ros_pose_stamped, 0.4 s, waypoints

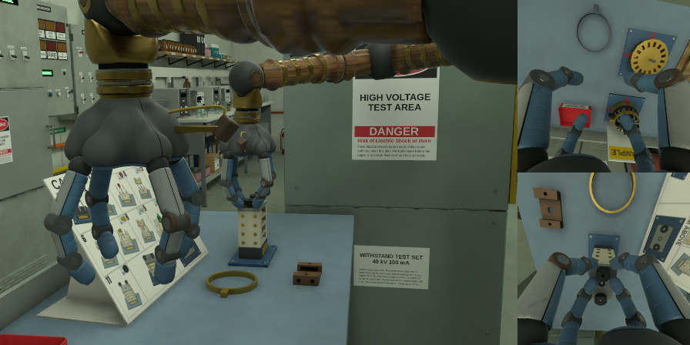R 714 -112 995, 0 0 -100, 90 -44 0, 37, tips 0 -28 179, 28 0 179, 0 29 179, -28 0 179. L 539 541 1079, 0 0 -100, -93 37 0, 99, tips 0 59 179, 60 0 179, 0 -59 179, -59 0 179. Camera 155 1022 1274, 42 -89 -17, -91 -42 -2
right_pose: {position: {x: 0.7137, y: -0.1121, z: 0.9952}, orientation: {x: 0.849, y: 0.529, z: 0.000, w: 0.002}}
right_gripper: {position: 0.0373}
right_thumb: {thumb_x: 0.0000, thumb_y: -0.0281, thumb_z: 0.1786}
right_index: {index_x: 0.0284, index_y: 0.0001, index_z: 0.1788}
right_middle: {middle_x: 0.0004, middle_y: 0.0288, middle_z: 0.1788}
right_ring: {ring_x: -0.0283, ring_y: -0.0001, ring_z: 0.1786}
left_pose: {position: {x: 0.5389, y: 0.5411, z: 1.0788}, orientation: {x: 0.559, y: -0.829, z: 0.000, w: 0.001}}
left_gripper: {position: 0.0990}
left_thumb: {thumb_x: 0.0000, thumb_y: 0.0592, thumb_z: 0.1790}
left_index: {index_x: 0.0597, index_y: 0.0000, index_z: 0.1789}
left_middle: {middle_x: 0.0000, middle_y: -0.0594, middle_z: 0.1790}
left_ring: {ring_x: -0.0592, ring_y: 0.0000, ring_z: 0.1789}

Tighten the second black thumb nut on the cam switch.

right_pose: {position: {x: 0.7136, y: -0.1127, z: 0.9950}, orientation: {x: 0.595, y: 0.804, z: -0.001, w: 0.001}}
right_gripper: {position: 0.0377}
right_thumb: {thumb_x: 0.0000, thumb_y: -0.0278, thumb_z: 0.1782}
right_index: {index_x: 0.0285, index_y: -0.0001, index_z: 0.1781}
right_middle: {middle_x: 0.0005, middle_y: 0.0289, middle_z: 0.1782}
right_ring: {ring_x: -0.0281, ring_y: 0.0004, ring_z: 0.1790}
left_pose: {position: {x: 0.5391, y: 0.5410, z: 1.0789}, orientation: {x: 0.559, y: -0.829, z: 0.000, w: 0.001}}
left_gripper: {position: 0.0995}
left_thumb: {thumb_x: 0.0000, thumb_y: 0.0595, thumb_z: 0.1791}
left_index: {index_x: 0.0601, index_y: 0.0000, index_z: 0.1790}
left_middle: {middle_x: 0.0000, middle_y: -0.0598, middle_z: 0.1790}
left_ring: {ring_x: -0.0595, ring_y: 0.0000, ring_z: 0.1790}
